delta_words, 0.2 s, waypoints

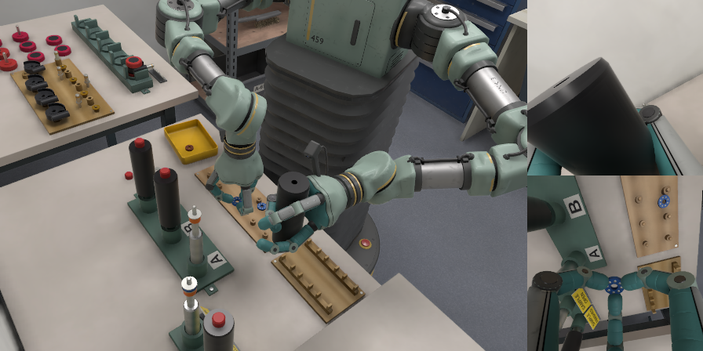R -6 709 649, 1 100 0, 99 -1 -15, 18, tips 0 -17 131, 14 8 131, -14 8 131. L 36 549 460, -86 0 -50, -50 0 86, 30, tips 0 -14 123, 19 -14 147, -28 -14 147. Base. Camera 871, 5 69 72, 100 -7 0

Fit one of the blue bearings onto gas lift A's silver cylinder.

R left 19 up 23 near 17 cw 10 close 15t500507496i490494493m511494493 L up 1 tipaway 0 open 6t500486487i499515498m497508499 B500500500
